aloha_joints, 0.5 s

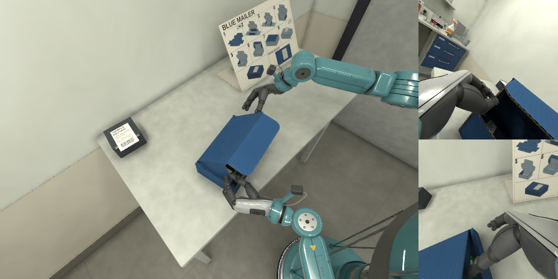R joints 57 25 -44 72 49 -67 82, 637 -136 115, 4 72 -70, 76 -48 -44, 95, tips 16 -8 124, 21 101 126, 4 102 126. L joints 12 12 -44 101 -65 -63 162, 526 112 107, 91 -37 -16, -38 -93 0, 0, tips 25 -43 123, 21 -60 127, 4 -49 122. Torso joints 359. Base. Camera 366 301 675, 45 -36 -82, -73 -68 -10
[0.203, 0.209, -0.771, 1.771, -1.126, -1.092, 2.824, 0.00, 0.025, -0.043, 0.123, 0.021, -0.060, 0.127, 0.004, -0.049, 0.122, 0.998, 0.430, -0.767, 1.260, 0.857, -1.171, 1.433, 0.99, 0.016, -0.008, 0.124, 0.021, 0.101, 0.126, 0.004, 0.102, 0.126, 0.359, 0.000, 0.000, 0.000]

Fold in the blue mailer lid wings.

[0.205, 0.209, -0.762, 1.799, -1.091, -1.100, 2.780, 0.01, 0.022, -0.055, 0.118, 0.021, -0.049, 0.124, 0.004, -0.050, 0.123, 0.978, 0.540, -0.705, 1.278, 0.947, -1.184, 1.328, 0.99, 0.015, -0.009, 0.124, 0.021, 0.102, 0.126, 0.004, 0.103, 0.125, 0.359, 0.000, 0.000, 0.000]
